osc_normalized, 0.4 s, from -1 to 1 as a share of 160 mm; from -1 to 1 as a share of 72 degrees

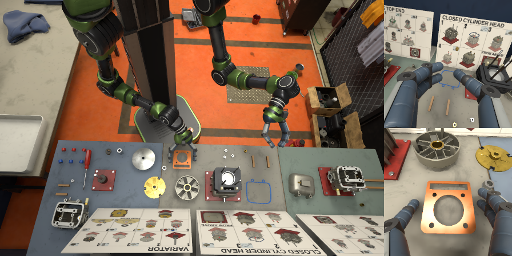R 473 -109 21, 63 -37 -68, -43 -90 9, 105, tips 0 -62 146, 12 60 147, -12 60 147. L 656 223 262, 85 -33 -41, -37 -93 -1, 18, tips 0 18 146, 12 -17 147, -12 -17 146. Base. Camera 740 -253 1080, -34 23 -91, 48 88 4

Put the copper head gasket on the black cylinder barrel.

[0.000, 0.000, 0.000, 0.000, 0.000, 0.000, -0.38, 0.000, 0.042, 0.001, 0.000, -0.034, 0.000, 0.000, -0.037, 0.000, 0.000, 0.000, 0.000, 0.000, 0.000, 0.000, 0.72, 0.000, 0.000, 0.000, 0.000, 0.000, 0.000, 0.000, 0.000, 0.000, 0.000, 0.000, 0.000]
